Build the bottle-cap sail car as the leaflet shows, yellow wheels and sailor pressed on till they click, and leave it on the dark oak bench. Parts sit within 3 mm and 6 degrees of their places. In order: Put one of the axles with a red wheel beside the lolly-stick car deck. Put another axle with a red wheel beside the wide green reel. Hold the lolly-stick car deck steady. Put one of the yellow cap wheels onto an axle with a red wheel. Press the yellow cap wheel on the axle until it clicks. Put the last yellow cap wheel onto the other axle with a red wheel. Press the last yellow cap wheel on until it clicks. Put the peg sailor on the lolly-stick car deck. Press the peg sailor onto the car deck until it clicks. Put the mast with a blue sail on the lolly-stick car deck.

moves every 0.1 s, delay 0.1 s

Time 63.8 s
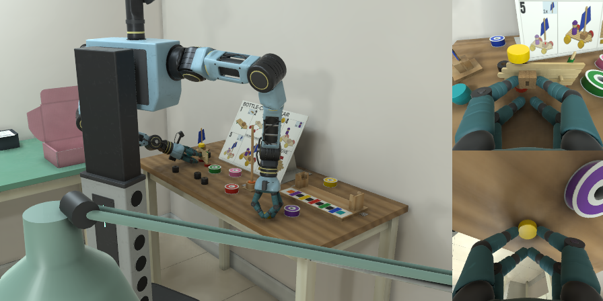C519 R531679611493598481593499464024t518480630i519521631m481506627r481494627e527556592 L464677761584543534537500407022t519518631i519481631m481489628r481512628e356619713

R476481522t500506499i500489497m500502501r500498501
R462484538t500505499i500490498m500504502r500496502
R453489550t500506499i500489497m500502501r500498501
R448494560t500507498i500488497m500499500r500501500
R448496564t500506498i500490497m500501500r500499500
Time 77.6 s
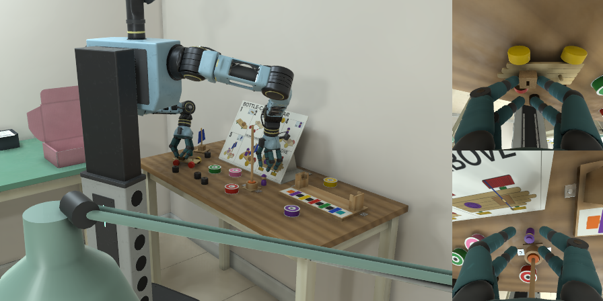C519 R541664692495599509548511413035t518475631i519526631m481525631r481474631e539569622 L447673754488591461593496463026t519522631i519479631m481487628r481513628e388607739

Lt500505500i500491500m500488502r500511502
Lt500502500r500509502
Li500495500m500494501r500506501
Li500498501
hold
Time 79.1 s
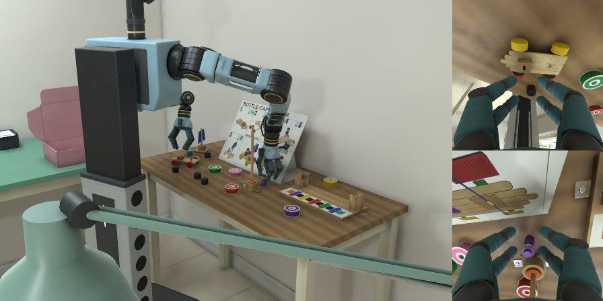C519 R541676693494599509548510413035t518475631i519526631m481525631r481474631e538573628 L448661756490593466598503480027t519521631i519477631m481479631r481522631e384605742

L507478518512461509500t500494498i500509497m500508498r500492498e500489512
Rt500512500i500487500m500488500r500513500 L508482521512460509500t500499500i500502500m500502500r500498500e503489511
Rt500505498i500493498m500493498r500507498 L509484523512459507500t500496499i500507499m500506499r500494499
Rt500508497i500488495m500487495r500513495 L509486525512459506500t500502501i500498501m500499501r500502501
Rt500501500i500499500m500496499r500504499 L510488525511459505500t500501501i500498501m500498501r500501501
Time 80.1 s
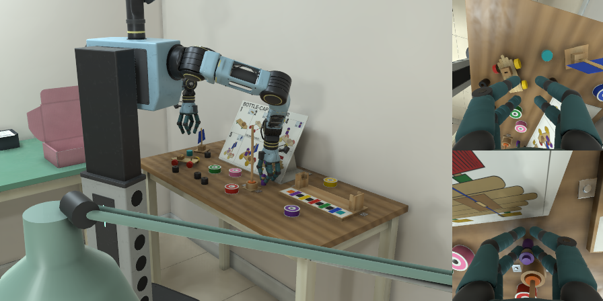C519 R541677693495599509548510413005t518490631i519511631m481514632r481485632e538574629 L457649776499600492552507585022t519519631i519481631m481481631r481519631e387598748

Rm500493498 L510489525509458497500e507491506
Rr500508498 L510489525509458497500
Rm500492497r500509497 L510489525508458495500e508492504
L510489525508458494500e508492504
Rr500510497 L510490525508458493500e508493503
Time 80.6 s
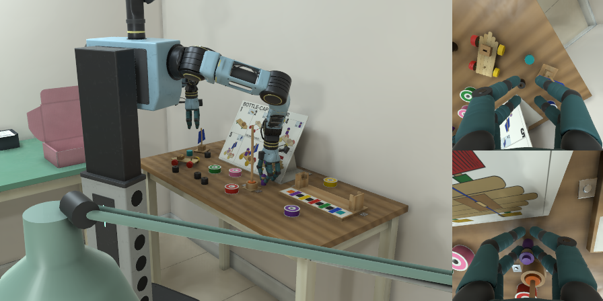C519 R541677693494599509548510413005t518490631i519511631m481514632r481486632e538574629 L461645786504600505499495600022t519519631i519481631m481481631r481519631e390596749

Rm500491496r500510496 L510490525508458492500e508492504
Rr500511496 L510491526507458491500e508491504
Rm500490496 L510491526507459489500e509491504
Rr500511496 L510493526506459488500e509490504
Rm500489496r500512495 L510498525506460487500e508489504
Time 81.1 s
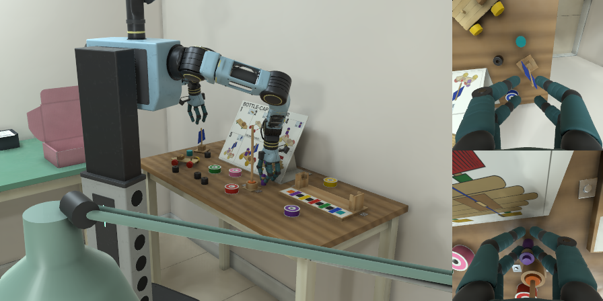C519 R541677693494599509548510413005t518490631i519511631m481514632r481486632e538574629 L467641799510597521436490576022t519519631i519481631m481481631r481519631e394591751

L509504522505463487500e508491503
Rm500488495 L507510518504469488500e506495501
Rr500513495 L504515511503477491500e504498500
Rm500487495 L501514506502486494500e502499500
L499509502501493497500
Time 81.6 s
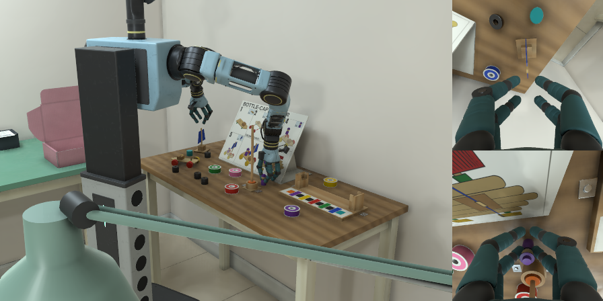C519 R541677693494599509548510413005t518490631i519511631m481513632r481487632e538574628 L470645806513594531409499542022t519519631i519481631m481481631r481519631e396589752

Rr500514494
Rm500486495
Rm500486494
Rm500485494r500515494
R499499500
R499494500m500484494r500515493
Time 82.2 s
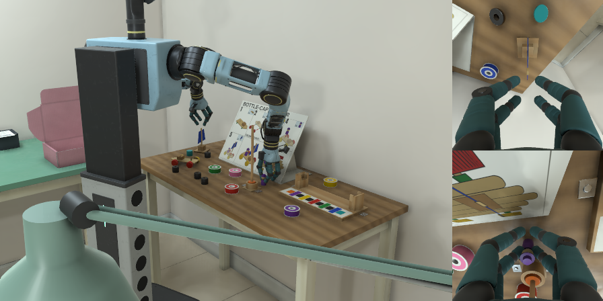C519 R541677693494599509548510413005t518490631i519511631m481513632r481487632e538574629 L470646807513594531408500540022t519519631i519481631m481481631r481519631e396589752

R498488500
R496480504500502499500m500484493r500516493
R492474509500505500500
R484471522499509500500m500483493
R474471533499513501500r500516493
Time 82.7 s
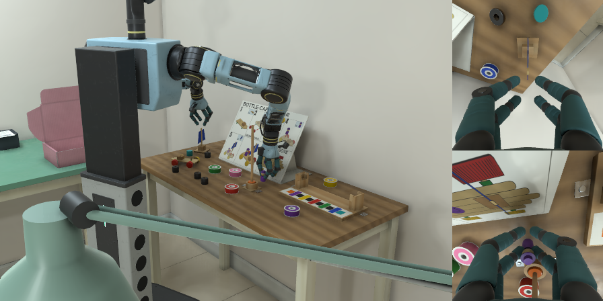C519 R540671694495599509546510412005t518490631i519511631m481513632r481487631e539571627 L470646807513594531408500540022t519519631i519481631m481481631r481519631e396589752

R464473545498516500500m500483492
R456477550498517500500m500482492r500517492 L499500500
R449480551498518500500e495507548
R445482548499518501500e492506549
R441484544499518501500m500481492r500518492
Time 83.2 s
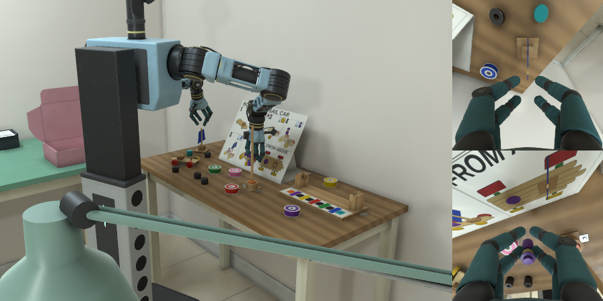C519 R526662711496600507526508404005t518490631i519511631m481513632r481487631e538573639 L470646807513594531408500540022t519519631i519481631m481481631r481519631e396589752

R438485540499518500500m500481491
R435487537499518500500
R433489534499519500500
R433492534499519501500m500480491r500519492
R433494534499519501500
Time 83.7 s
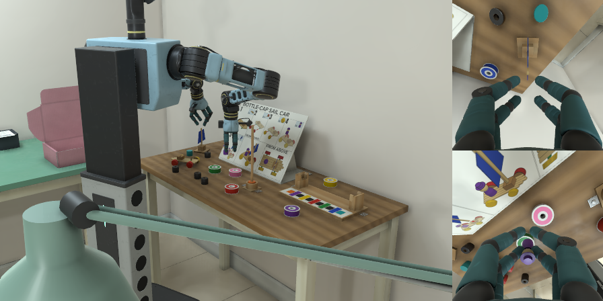C519 R498655731498600506497506400005t518490631i519511631m481513632r481487631e530578664 L470646807513594531408500540022t519519631i519481631m481481631r481519631e396589752

R434498536499518500500r500519491
R435502536500518500500m500480490r500520491
R440509534500517500500
R447516530500516500500m500479490
R462523522500513500500r500520490
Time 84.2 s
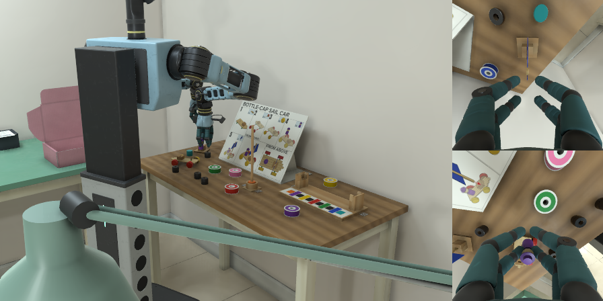C519 R471656746499600504471504404005t518490631i519511631m481512631r481487632e510583683 L470646807513594531408500540022t519519631i519481631m481481631r481519631e396589752

R476525513501509500500r500521490
R489519505501505500500
R497511501
Rm500478489
Rr500522489
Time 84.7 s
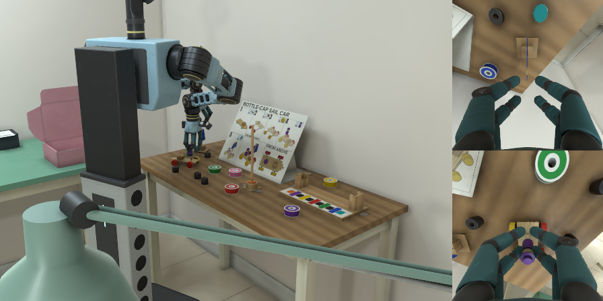C519 R462664751500600504461504408005t518490631i519511631m481512632r481487632e502586687 L470646807514594531408500540022t519519631i519481631m481481631r481519631e396589752

hold
R500499499
Rm500477489
Rr500523489
R501499498m500477488
Rr500523488
hold
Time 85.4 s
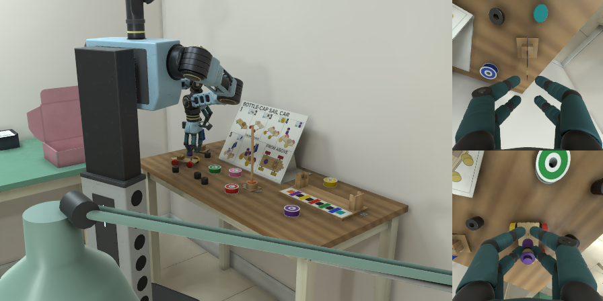C519 R463664751500600505461504408005t518490631i519511631m481512631r481487632e502587687 L470646807514594531408500540022t519519631i519481631m481481631r481519631e396589752

Rm500476488
Rr500524488
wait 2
R501507499497500500500m500476487
R501514500495500500500r500524487
R500517500m500475487r500525487
R499514500
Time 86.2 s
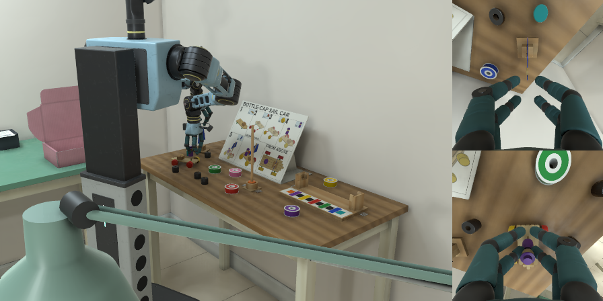C519 R463667751500600501461501408005t518490631i519511631m481512631r481488631e500587687 L470646807513594531408500540022t519519631i519481631m481481631r481519631e396589752

R499511499
R500508499
R501505498
Rm500474486r500526486
hold
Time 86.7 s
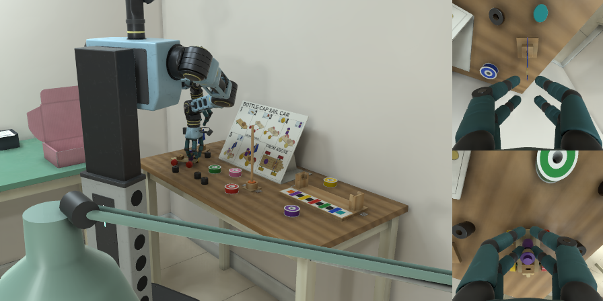C519 R463671751500600500461500408005t518490631i519511631m481512631r481488631e496589688 L470646807514594531408500540022t519519631i519481631m481481631r481519631e396589752

hold
Rt500494500i500506500m500479488r500521488
Rt500486500i500513500m500488490r500512490
Rm500490491r500510491
Rm500492492r500508492
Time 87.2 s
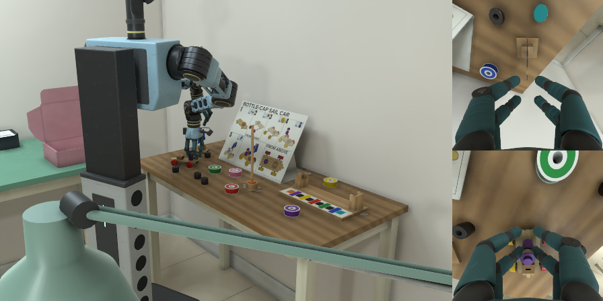C519 R463671751500600500461500408022t518480631i519519631m481513630r481487630e497589688 L470646807514594531408500540022t519519631i519481631m481481631r481519631e396589752

Rm500493494r500507494
Rm500495496r500505496
R499498499m500497498r500503498
R499493499m500499500r500501500
R500486499m500501501r500499501
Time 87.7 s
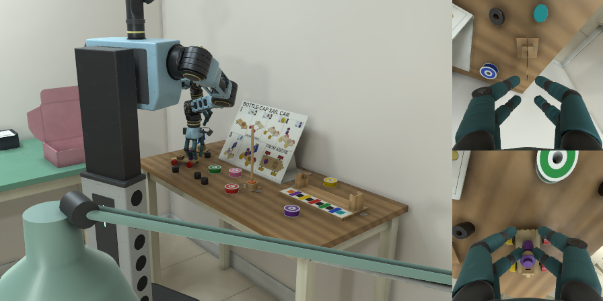C519 R463671751500600500461500408032t518476631i519524631m481514626r481486626e497589688 L470646807514594531408500540022t519519631i519481631m481481631r481519631e396589752

R500477499m500502502r500498502
R501473499m500504502r500496502
R500478499m500507503r500493503
Rm500507503r500493503
Rm500506502r500494502
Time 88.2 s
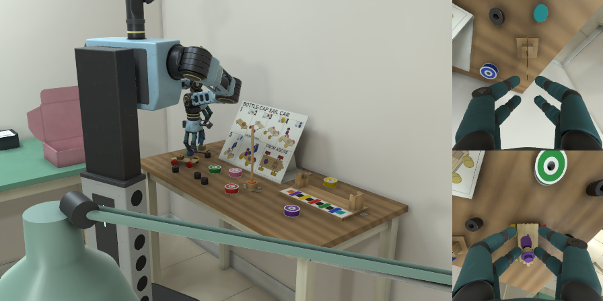C519 R463663751500600500461500408032t518476631i519524631m481519630r481481630e500586688 L470646807514594531408500540022t519519631i519481631m481481631r481519631e396589752

Rt500505500i500495500m500497501r500503501
Rr500504500
Rt500505500i500495500
Rt500505500i500495500m500495500r500499500
Rt500505500i500495500m500495500
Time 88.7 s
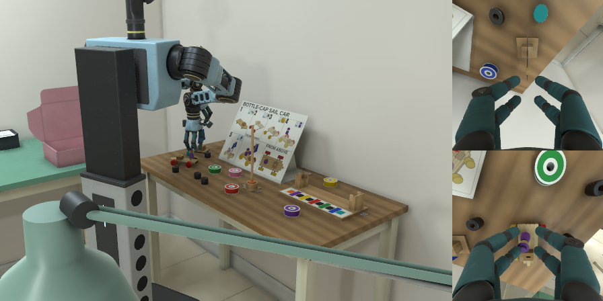C519 R463662752500600500461500408021t518482631i519518631m481517631r481481631e501585688 L470646807514594531408500540022t519519631i519481631m481481631r481519631e396589752

Rt500505500i500495500m500495500
Rt500505500i500495500m500495500
Rt500505500i500495500m500495500
Rt500505500i500495500m500495500
Rt500505500i500495500m500495500
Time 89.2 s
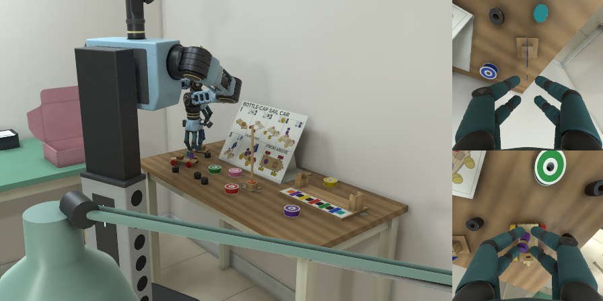C519 R463662751500600500461500408007t518489631i519512631m481511631r481479631e501586688 L470646807514594531408500540022t519519631i519481631m481481631r481519631e396589752

Rt500505500i500495500m500495500
Rt500505500i500495500m500495500
Rt500501499i500498499m500498499r500503499
Rt500504498i500493497m500494497r500508498
Rt500502498i500496497m500498498r500505499
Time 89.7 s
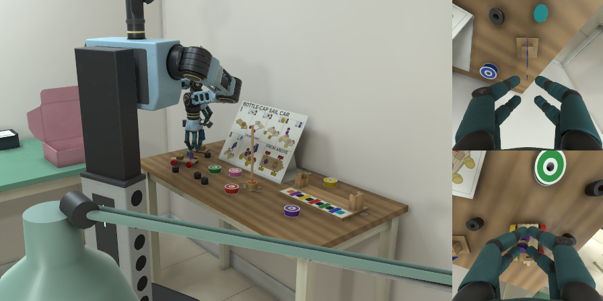C519 R463662751500600500461500408000t518494631i519507631m481504630r481482630e501586688 L470646807514594531408500540022t519519631i519481631m481481631r481519631e396589752

R500502499t500503499i500495498m500497499r500504500
R500504499r500502500
R500508499m500499500
R500512498
R500516498
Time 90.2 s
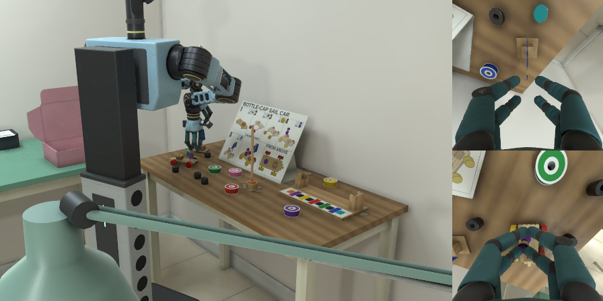C519 R463663752500600500461500408000t518494631i519507631m481502629r481482630e500586688 L470646807514594531408500540022t519519631i519481631m481481631r481519631e396589752

R500516499
R500511499m500499500
R500509498t500503499
Rr500501500
R500503499i500495498
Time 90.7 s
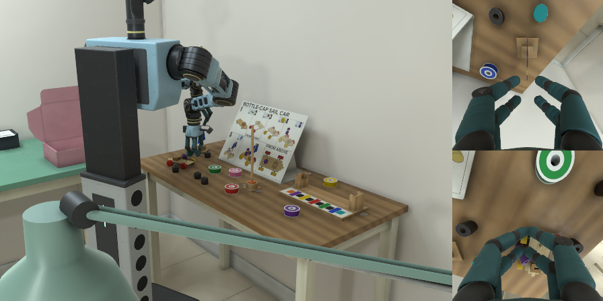C519 R463670751500600500461500408000t518494631i519507631m481501629r481485630e497588688 L470646807514594531408500540022t519519631i519481631m481481631r481519631e396589752

hold
hold
hold
R500493499
R499486499i500496498
R491477504t500496500i500502499m500506501r500497500
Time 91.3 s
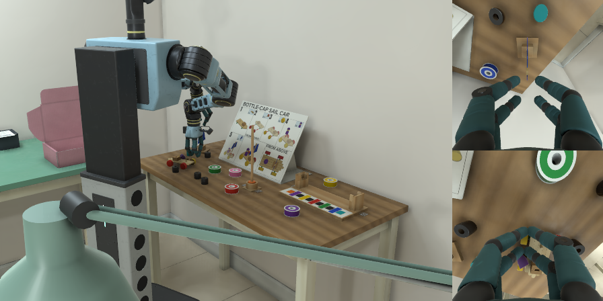C519 R463669752500600500461500408000t518494631i519507631m481501629r481486630e498588688 L470646807514594531408500540022t519519631i519481631m481481631r481519631e396589752

R483472508t500484501i500514501m500519502r500490501
R482471507t500478500i500522500m500526501r500486501
R489475504t500481500m500522501r500488501
R496484500
Rt500497500
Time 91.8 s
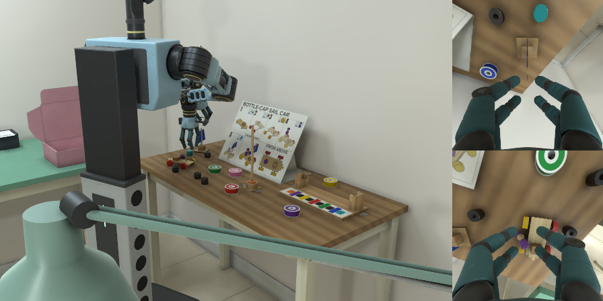C519 R458659754500600500461500408034t518474631i519524631m481523631r481474631e497584691 L470646807514594531408500540022t519519631i519481631m481481631r481519631e396589752

R501497498
hold
hold
hold
R498491500502493498500t500506500i500496501m500495500r500505500
R495484501504485496500
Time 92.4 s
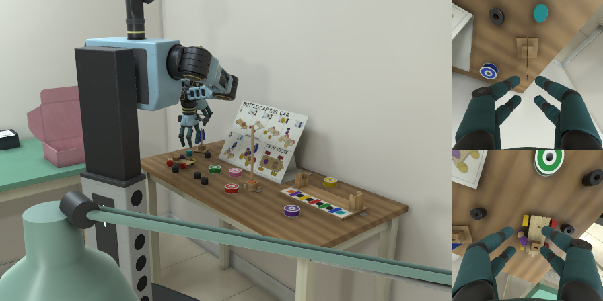C519 R458657754500600500461500408042t518471631i519529631m481529631r481471631e497583691 L470646807514594531408500540022t519519631i519481631m481481631r481519631e396589752

R487489505506475493500i500495500m500495500r500505500
R480503508507469492500t500502499i500497499m500497499r500503499
R478516510507467491500t500506498i500492498m500492498r500508498
R482522510507469491500t500501500i500498500m500499500r500501500
R490522507506475492500
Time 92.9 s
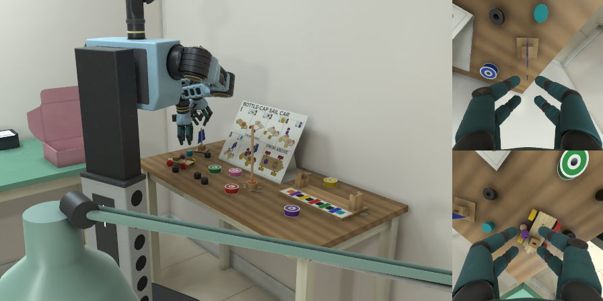C519 R453656757507599509494509401029t518478630i519523631m481522631r481478631e493581693 L470646807513594531408500540022t519519631i519481631m481481631r481519631e396589752

R496520504504482493500
R499513501502489496500
R500506500501495498500
hold
hold
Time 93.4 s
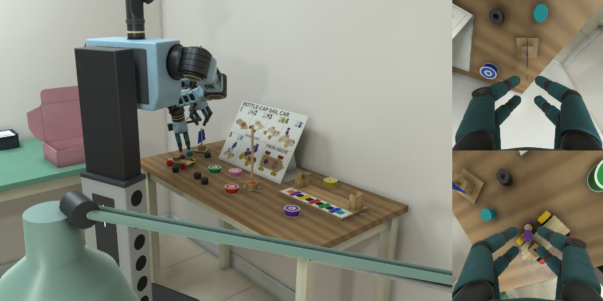C519 R451664760513598516521513403028t518478631i519522631m481522631r481478631e488583694 L470646807514594531408500540022t519519631i519481631m481481631r481519631e396589752

hold
R503507499501503500500
R505514499502504501500
R505519499502505501500
R504518500
R503515500
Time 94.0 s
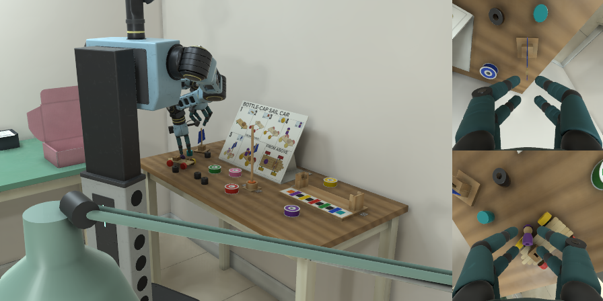C519 R452669760513598517517515403028t518478631i519522631m481522631r481478631e486586693 L470646807514594531408500540022t519519631i519481631m481481631r481519631e396589752

R502512501
R502509501
R501507500
hold
R501502499
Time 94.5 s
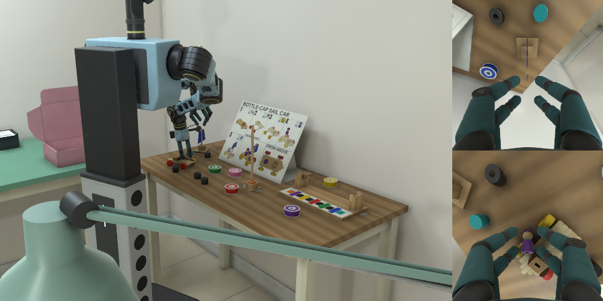C519 R452673761513598517516515402028t518478631i519522631m481522631r481478631e483588693 L470646807514594531408500540022t519519631i519481631m481481631r481519631e396589752

hold
Rt500505500i500495500m500495500r500505500
Rm500496500
Rt500505500i500495500m500496500r500505500
Rt500504500i500495500m500496500r500505500
